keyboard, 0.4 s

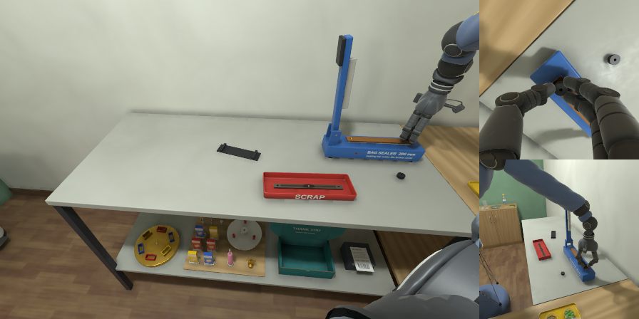R 650 491 707, 0 100 1, -76 0 -65, 13, tips 0 -18 176, 15 16 178, -15 18 178. Camera 591, 0 65 76, 100 1 0

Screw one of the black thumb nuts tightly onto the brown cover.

> d1 s2 e47 x13
